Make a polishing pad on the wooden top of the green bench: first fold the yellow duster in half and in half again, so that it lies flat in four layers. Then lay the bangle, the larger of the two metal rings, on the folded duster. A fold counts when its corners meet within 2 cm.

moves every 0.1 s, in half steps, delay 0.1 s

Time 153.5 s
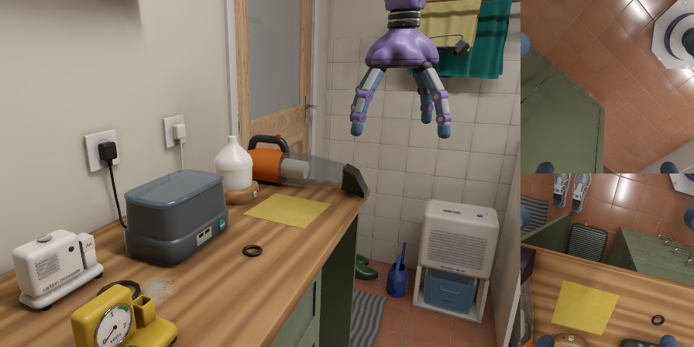C518 R568535441500600500416500446195t500390679i609500679m500609679r391500679 L470535222500600500545500589195t500610679i610500679m500390679r390500679

hold
Ri503500499r497500499
Ri513500494r487500494
Ri523500489r477500489
Ri526500486r474500486
Ri521500486r479500486
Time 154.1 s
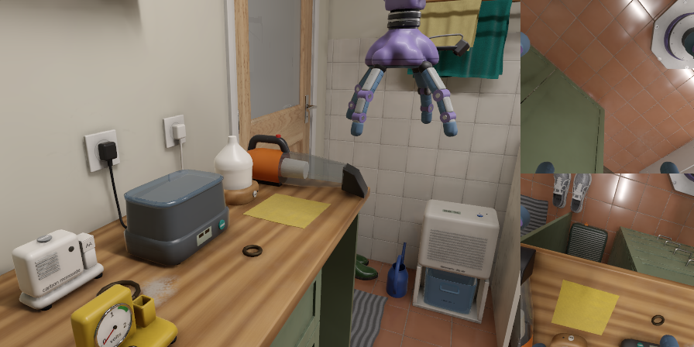C518 R568535441500600500416500446195t500390679i631500669m500609679r369500669 L470535222500600500545500589195t500610679i610500679m500390679r390500679

Ri514500489r486500489
Ri505500495r495500495
Ri505500496r495500496
Rt500501500i506500495m500498500r494500495
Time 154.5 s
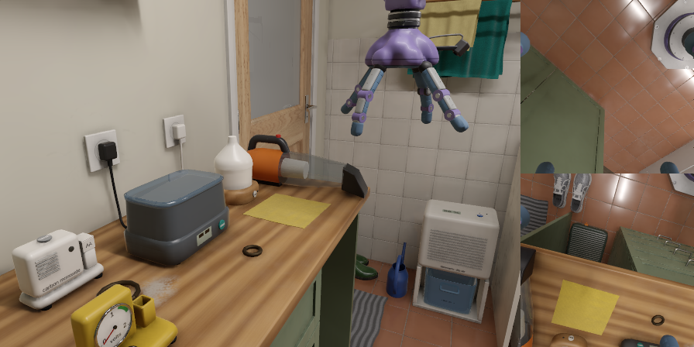C518 R568535441500600500416500446195t500390679i641500662m500609679r359500662 L470535222500600500545500589195t500610679i610500679m500390679r390500679

Rt500505501m500492502
Rt500520506i493500506m500482505r507500506
Rt500520506i487500510m500482505r513500510
Rt500516504i485500512m500482504r515500512
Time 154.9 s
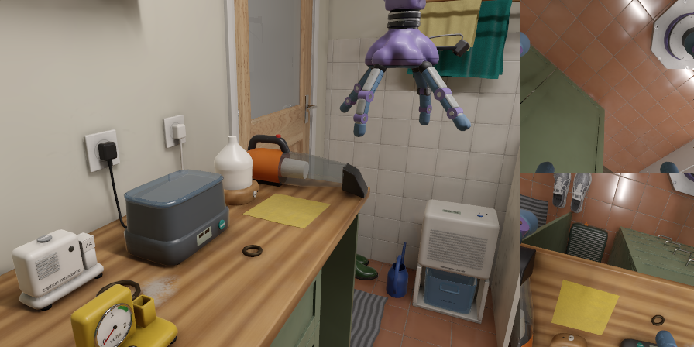C518 R568535441500600500416500446163t500410685i635500667m500592684r365500667 L470535222500600500545500589195t500610679i610500679m500390679r390500679

Rt500508501i484500510m500482503r516500510
Rt500506500i483500510m500482502r517500510
Rt500506499i483500509m500482501r517500509
Rt500506499i483500508m500482500r517500508
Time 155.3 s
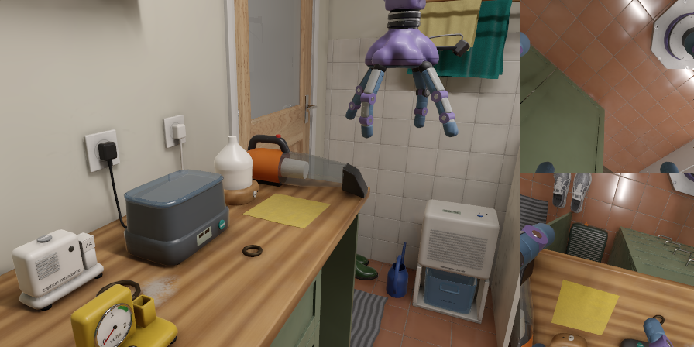C518 R568535441500600500416500446136t500418685i618500677m500573686r382500677 L470535222500600500545500589195t500610679i610500679m500390679r390500679

Rt500508499i482500507m500482499r518500507
Rt500510498i482500506m500482498r518500506
Rt500510498i482500505m500482497r518500505
Rt500507498i482500504m500482496r518500504
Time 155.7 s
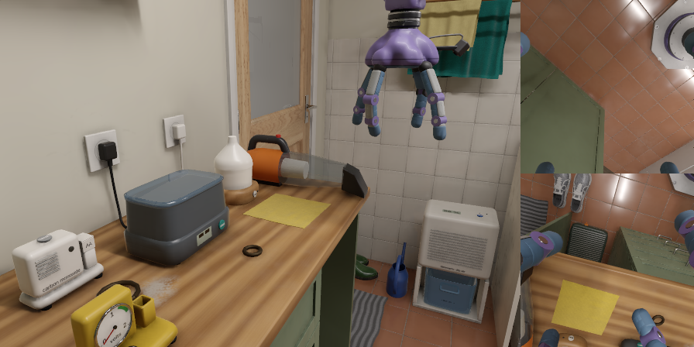C518 R568535441500600500416500446102t500429683i596500685m500551684r404500685 L470535222500600500545500589195t500610679i610500679m500390679r390500679

Rt500507498i481500503m500483496r519500503
Rt500508497i481500502m500483495r519500502
R499502498498500501500t500507497i481500501m500483494r519500501
R495502496498500504500i481500500m500484493r519500500
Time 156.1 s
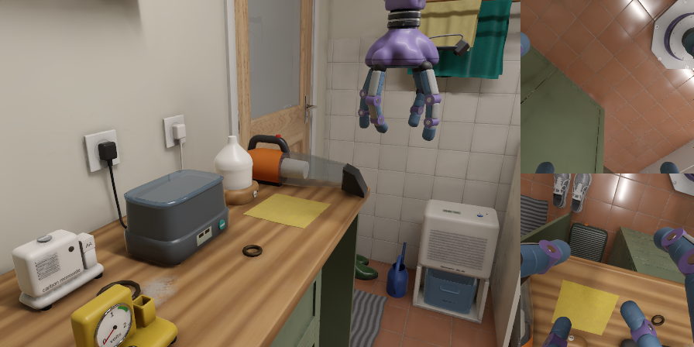C518 R568535441499600499416499446067t500440679i570500688m500527677r430500688 L470535222500600500545500589195t500610679i610500679m500390679r390500679

R492504496496500505500i481500499m500484492r519500499
R488506494495498506500i482500498m500485492r518500498
R484510492493498508500i482500497m500485491r518500497
R480510487493500510500i482500497m500486490r518500497
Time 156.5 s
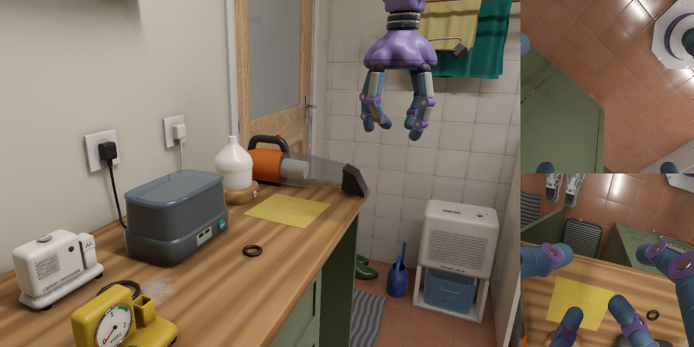C518 R566536440495600496416494445050t500440679i550500687m500511669r450500687 L470535222500600500545500589195t500610679i610500679m500390679r390500679

R478510487492500513500i482500496m500487489r518500496
R475510483489500516500i486500496m500487489r514500496
R470510483487500517500i491500496m500488488r509500496
R467510482487500520500i494500497m500489488r506500497
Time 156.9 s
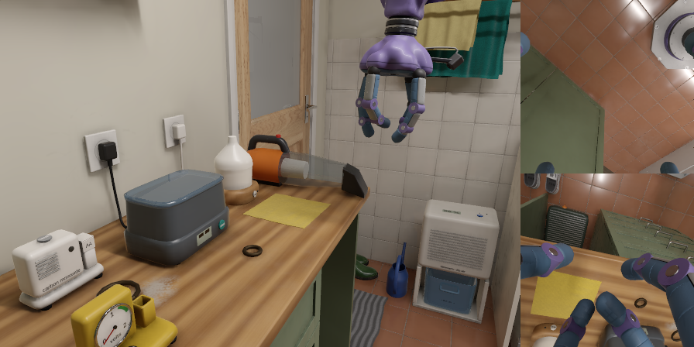C518 R559538435483598487418479447032t500441679i531500681m500493653r469500681 L470535222500600500545500589195t500610679i610500679m500390679r390500679

R464508482487500522500i496500497m500489487r504500497
R460506480485500526500m500490487
R456504478485502526500m500491487
R453500477483504527500m500492486
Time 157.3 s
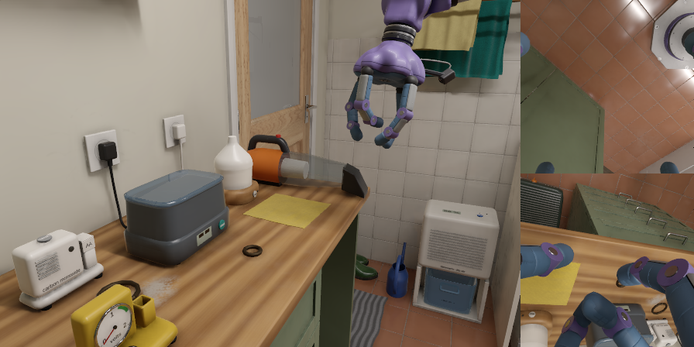C518 R550539430466591477423459451020t500441679i527500679m500481637r473500679 L470535222500600500545500589195t500610679i610500679m500390679r390500679

R450496480481504529500m500493486
R448492484481506531500m500493486
R447488485481508534500m500496488
R446482488482510536500m500498491
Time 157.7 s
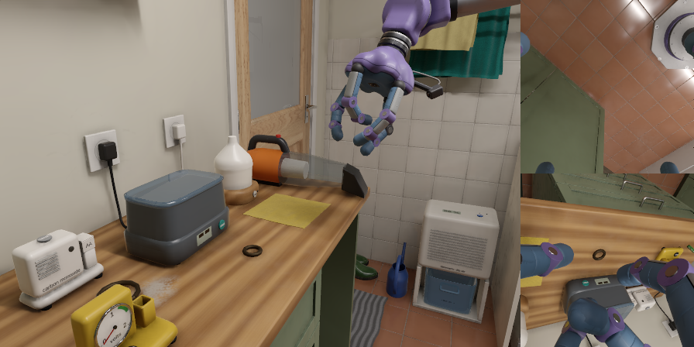C518 R539537427448579468432439460013t500440679i527500679m500474622r473500679 L470535222500600500545500589195t500610679i610500679m500390679r390500679

R444478492480512537500m500500493
R442472496480514537500m500501494
R442468503479518538500
R446462510479520538500
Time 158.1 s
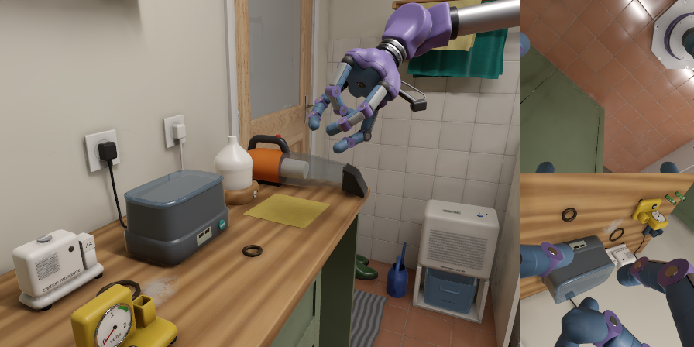C518 R527531426426558465447418477014t500440679i527500679m500474614r473500679 L470535222500600500545500589195t500610679i610500679m500390679r390500679

R447458516480522540500
R451456524479526538500
R457456532476528538500
R462456543477530537500
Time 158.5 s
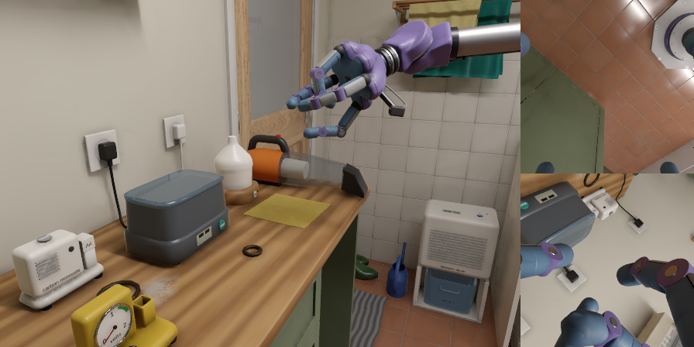C518 R515519432407526475473404501014t500440679i527500679m500474613r473500679 L470535222500600500545500589195t500610679i610500679m500390679r390500679

R467458549476534535500
R474466556474536532500
R482476560473536527500
R489484566471538524500
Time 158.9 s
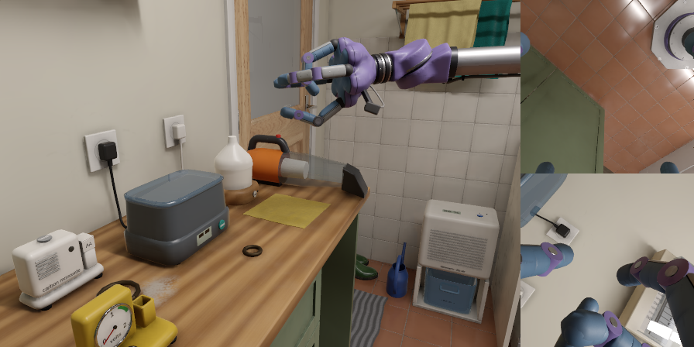C518 R510512443400505494494402521014t500440679i527500679m500474613r473500679 L470535222500600500545500589195t500610679i610500679m500390679r390500679

R493494568468540521500
R498508568467540517500
R502524566465538513500
R504538559462536509500
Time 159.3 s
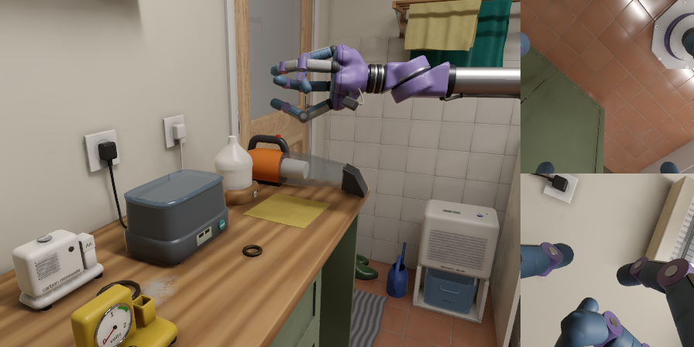C518 R510513458402495521514411543014t500440679i527500679m500474613r473500679 L470535222500600500545500589195t500610679i610500679m500390679r390500679

R505552551460534503500
R507564542459532498500
R506578528456528495500
R505586516457524492500
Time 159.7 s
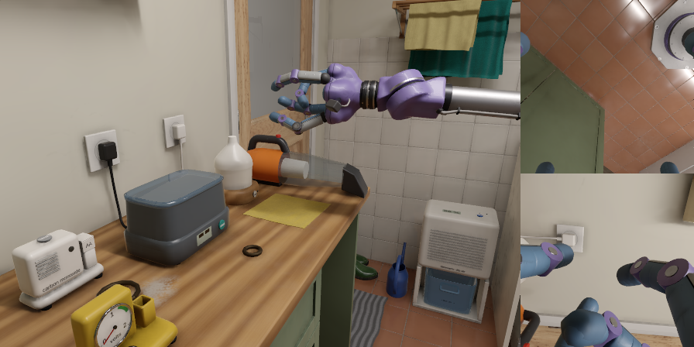C518 R512526468410505543526427563014t500440679i527500679m500474613r473500679 L470535222500600500545500589195t500610679i610500679m500390679r390500679

R504590505459520488500
R501592494459518485500
R499592486461514481500
R499586481466508478500
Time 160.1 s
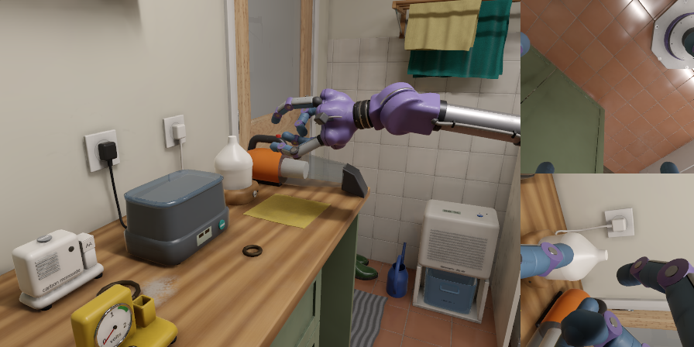C518 R512547468418528550529446579014t500440679i527500679m500474613r473500679 L470535222500600500545500589195t500610679i610500679m500390679r390500679

R499578478471504477500
R499570478475502476500
R499560481480500473500
R499552486484496472500
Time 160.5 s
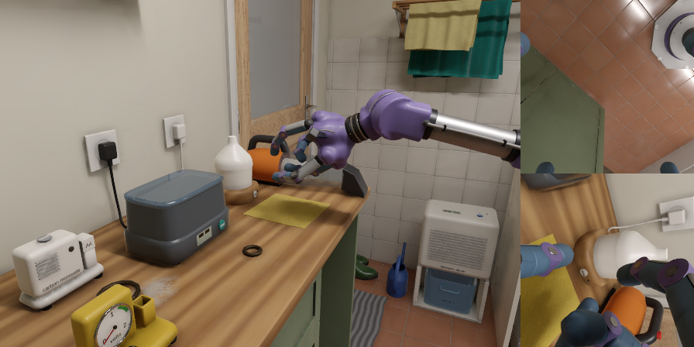C518 R512563463426550544522457587014t500440679i527500679m500474613r473500679 L470535222500600500545500589195t500610679i610500679m500390679r390500679

R501544492489494471500
R502536496493492470500
R501528502496492471500
R504522505497490470500
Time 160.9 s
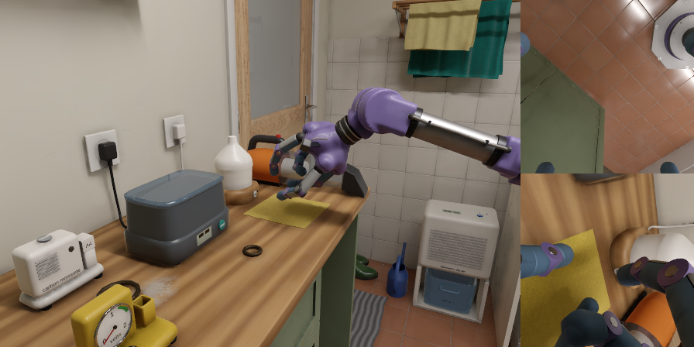C518 R513572462436567536508459591014t500440679i527500679m500474613r473500679 L470535222500600500545500589195t500610679i610500679m500390679r390500679

R505516506500488470500
R505512506500486470500
R505508504499484471500
R504504502500482473500
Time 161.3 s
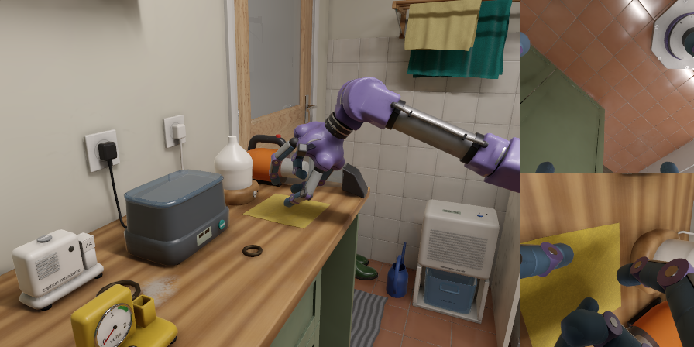C518 R515575463448580530489459591014t500440679i527500679m500474613r473500679 L470535222500600500545500589195t500610679i610500679m500390679r390500679

R504502499501482474500
R502500496501482474500
R502498496499480476500
R501494494501480477500
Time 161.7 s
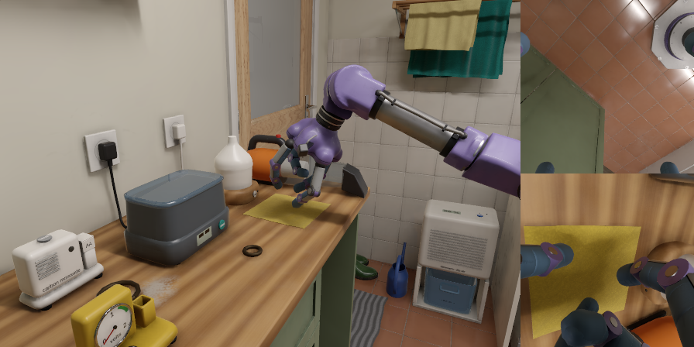C518 R516576462460588523469463587014t500440679i527500679m500474613r473500679 L470535222500600500545500589195t500610679i610500679m500390679r390500679

R502492493499480478500
R501490492499478478500
R500488493500478480500
R500488493500478483500
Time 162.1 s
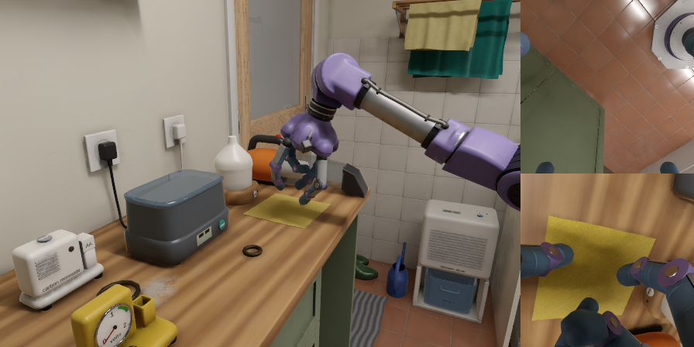C518 R516574460470594517450469581014t500440679i527500679m500474613r473500679 L470535222500600500545500589195t500610679i610500679m500390679r390500679

R500486493500480483500
R498486494501480484500
R497486492499480486500
R501486494499482486500
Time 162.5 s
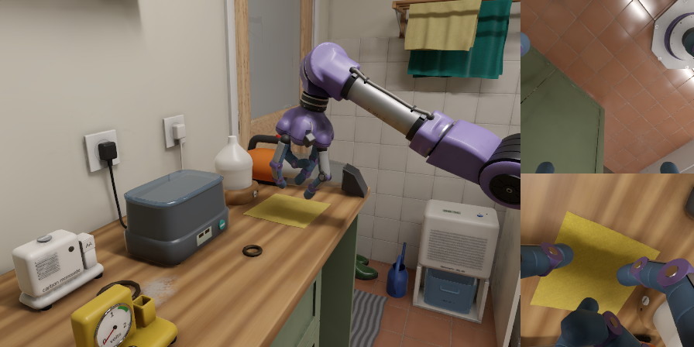C518 R516571458479597513434476572014t500440679i527500679m500474613r473500679 L470535222500600500545500589195t500610679i610500679m500390679r390500679

R498484494500482487500
R498486494502484489500
R499486496500484490500
R499488498500486493500
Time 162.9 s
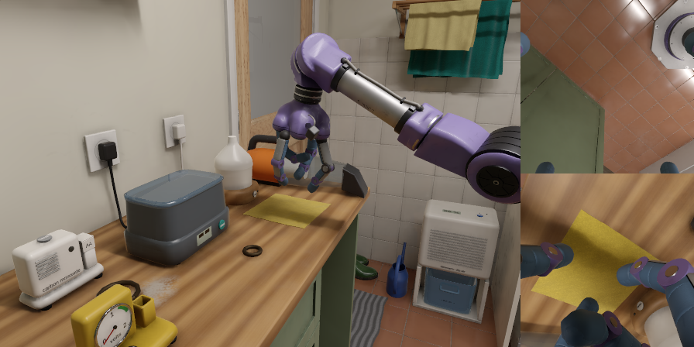C518 R516567457486598511423482561014t500440679i527500679m500474613r473500679 L470535222500600500545500589195t500610679i610500679m500390679r390500679

R498488497500488493500
R499488496501488492500
R499490498501490494500
R500492500501492494500
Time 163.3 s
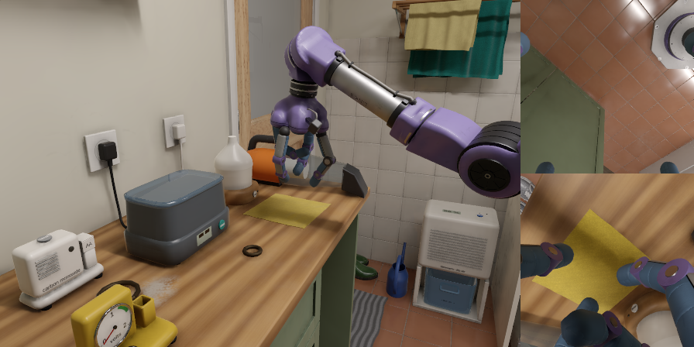C518 R516565456489599511418485555014t500440679i527500679m500474613r473500679 L470535222500600500545500589195t500610679i610500679m500390679r390500679

R500494500500494497500
R499494498500496497500
R500498500
hold
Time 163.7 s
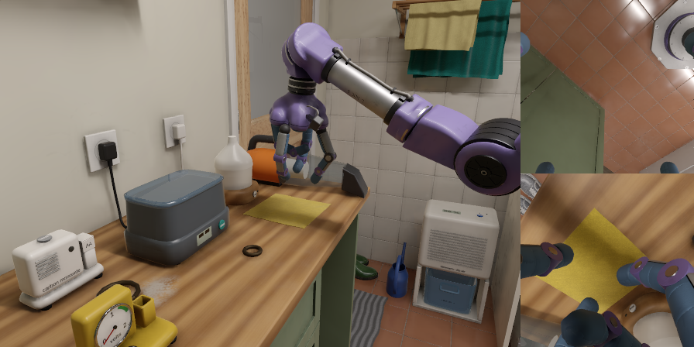C518 R516564456491599510416487552014t500440679i527500679m500474613r473500679 L470535222500600500545500589195t500610679i610500679m500390679r390500679

hold
R500500500
hold
Rt500505500
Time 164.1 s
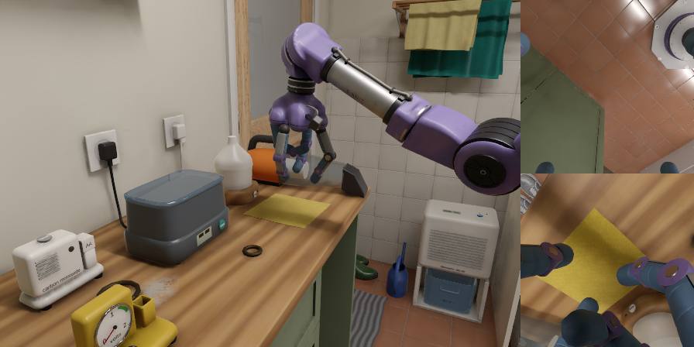C518 R516564456491599510416487553014t500440679i527500679m500474613r473500679 L470535222500600500545500589195t500610679i610500679m500390679r390500679

Rt500508505
Rt500511504
Rt500516500
Rt500527492
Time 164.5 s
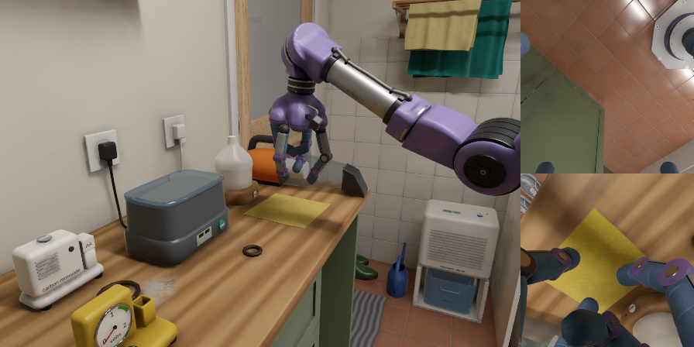C518 R516564456491599510416487553000t500457681i527500679m500474613r473500679 L470535222500600500545500589195t500610679i610500679m500390679r390500679

Rt500527491
Rt500523491
Rt500520492
Rt500519491
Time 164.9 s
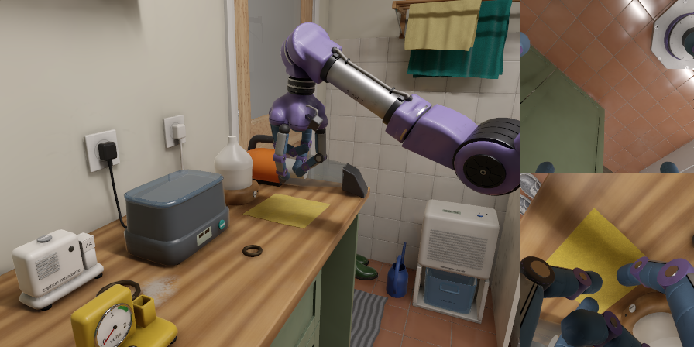C518 R516564456491599510416487553000t500485671i527500679m500474613r473500679 L470535222500600500545500589195t500610679i610500679m500390679r390500679

Rt500518491
Rt500517490
Rt500516489
Rt500516488
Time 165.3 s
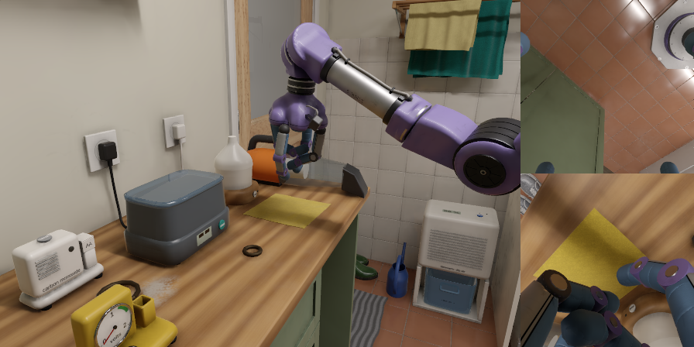C518 R516564456491599510416487553000t500508659i527500679m500474613r473500679 L470535222500600500545500589195t500610679i610500679m500390679r390500679

Rt500515487
R492516499498500497500t500516480
R479538498494500495500t500515482
R463560497490498493500t500512484
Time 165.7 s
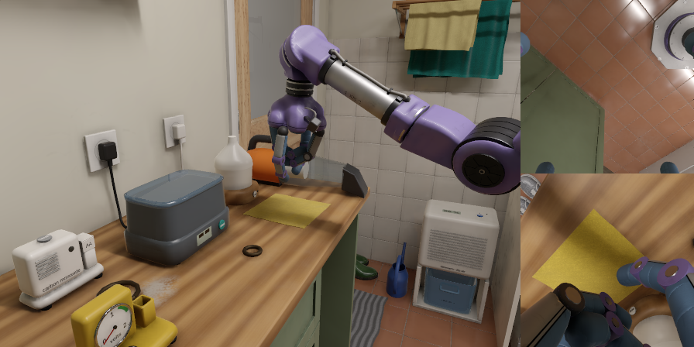C518 R514568456493599508416490553000t500519648i527500679m500477613r473500679 L470535222500600500545500589195t500610679i610500679m500390679r390500679

R454574499488498491500t500511485
R459578498491500492500t500511486
R467576499494500492500t500511485
R480562500
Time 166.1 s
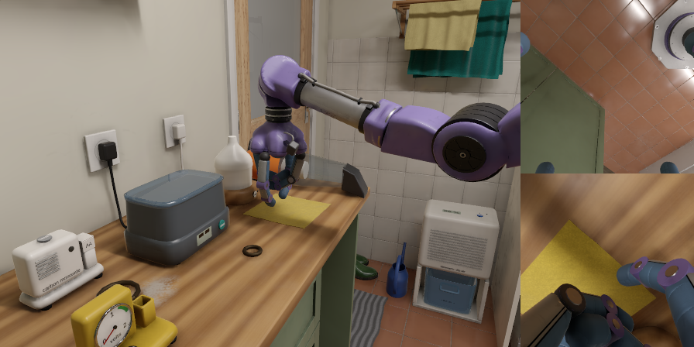C518 R506586456501600499415501553000t500520648i527500679m500477612r473500679 L470535222500600500545500589195t500610679i610500679m500390679r390500679

R491546502500500500500t500511485
R498532501
R498520501
R499510498
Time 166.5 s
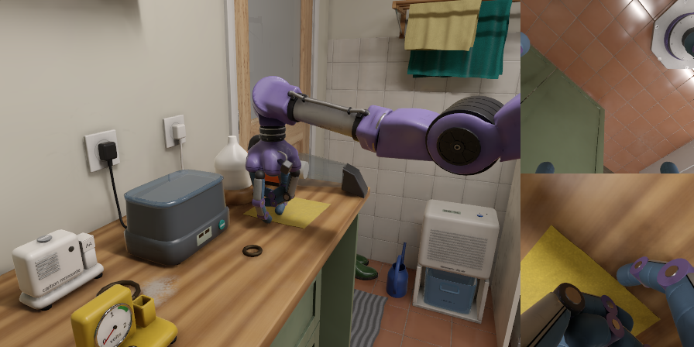C518 R505592456500600500415500553000t500520649i527500679m500477612r473500678 L470535222500600500545500589195t500610679i610500679m500390679r390500679

R499506498
hold
hold
R502504499t500511485i501501501
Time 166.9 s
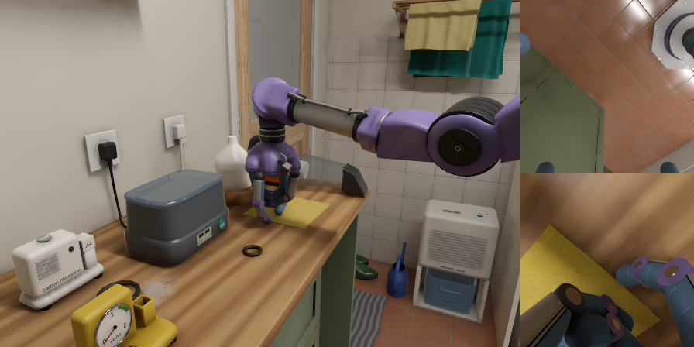C518 R505592456500600500415500553000t500520647i527499679m500477612r473499678 L470535222500600500545500589195t500610679i610500679m500390679r390500679

R502502499t500511485i501502501
Ri501502502
Ri502502502
Rt500511485
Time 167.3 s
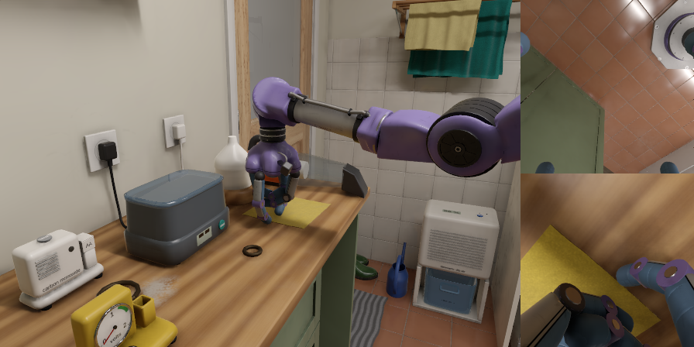C518 R505591456500600500415500553000t500520648i526500679m500477611r473500679 L470535222500600500545500589195t500610679i610500679m500390679r390500679

Ri504502501
Ri503501500r507500500
Ri492500500
Ri492500500r507500500
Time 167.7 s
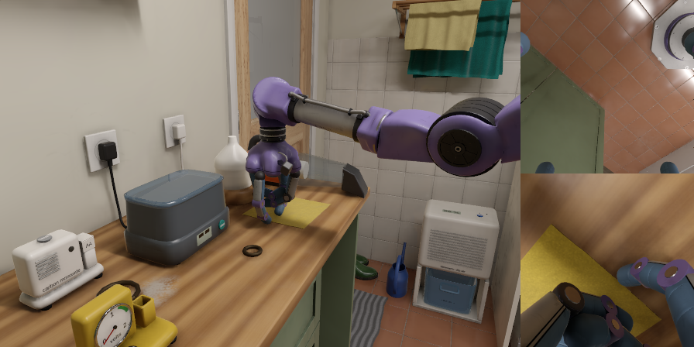C518 R505591456500600500415500553000t500520647i524500680m500477612r478500679 L470535222500600500545500589195t500610679i610500679m500390679r390500679

Rt500511485r507500500
Rt500511485r507500499
Ri498500500r507500499
Ri497500500r508500499
